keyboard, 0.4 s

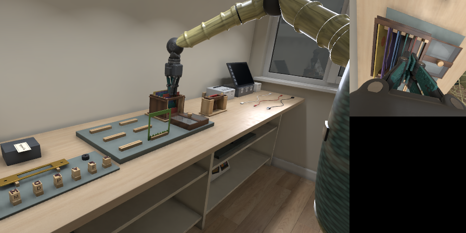R 5 265 1196, 0 100 0, 75 0 -66, 1. Camera 424, 2 32 95, 100 -7 0

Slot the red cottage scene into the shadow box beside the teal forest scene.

> a1 z15
